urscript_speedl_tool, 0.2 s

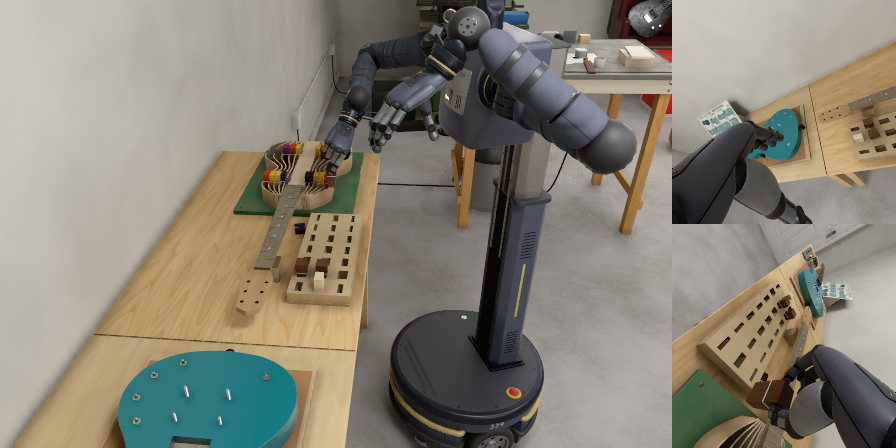R -32 721 1507, -42 91 5, -13 0 -99, 15, tips 15 26 124, 15 68 125, 6 45 63, -10 42 56, -22 42 51. L 117 414 987, 0 100 0, 97 0 23, 96, tips 15 12 123, 21 -106 124, 4 -106 125, -13 -107 122, -28 -104 102. Base. Camera 877, -2 52 85, 100 3 0

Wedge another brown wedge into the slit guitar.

speedl(in_tool([-0.026, -0.232, 0.009, 0.00, 0.00, 0.00]), a=5) # right
rq_move(255) # right
set_thumb([0.000, 0.000, 0.000]) # right
set_index([0.000, 0.000, 0.000]) # right
set_middle([0.000, 0.000, 0.000]) # right
set_ring([0.000, 0.000, 0.000]) # right
set_little([0.000, 0.000, 0.000]) # right
speedl(in_tool([0.000, 0.000, 0.000, 0.00, 0.00, 0.00]), a=5) # left
rq_move(0) # left
set_thumb([0.000, 0.000, 0.000]) # left
set_index([0.000, 0.000, 0.000]) # left
set_middle([0.000, 0.000, 0.000]) # left
set_ring([0.000, 0.000, 0.000]) # left
set_little([0.000, 0.000, 0.000]) # left
set_base([0.000, 0.000, 0.00])
